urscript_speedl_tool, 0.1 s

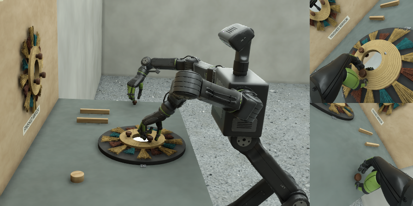R -73 697 2214, 0 100 0, -66 0 -75, 34, tips 14 22 124, 24 71 125, 7 71 125, -10 41 66, -21 39 59. L 21 676 1581, 0 100 0, 99 0 -17, 34, tips 15 -22 125, 24 -71 125, 7 -72 125, -10 -40 66, -22 -39 59. Base. Camera 1580, 2 31 95, 100 -6 0

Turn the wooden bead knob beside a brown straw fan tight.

speedl(in_tool([-0.004, -0.001, 0.003, 0.00, 0.00, 0.00]), a=5) # right
rq_move(166) # right
set_thumb([0.000, 0.000, 0.000]) # right
set_index([0.000, 0.000, 0.000]) # right
set_middle([0.000, 0.000, 0.000]) # right
set_ring([0.000, 0.000, 0.000]) # right
set_little([0.000, 0.000, 0.000]) # right
speedl(in_tool([0.006, -0.001, 0.003, 0.00, 0.03, -2.07]), a=5) # left
rq_move(165) # left
set_thumb([0.000, 0.000, 0.000]) # left
set_index([0.000, 0.000, 0.000]) # left
set_middle([0.000, 0.000, 0.000]) # left
set_ring([0.000, 0.000, 0.000]) # left
set_little([0.000, 0.000, 0.000]) # left
set_base([0.000, 0.000, 0.00])
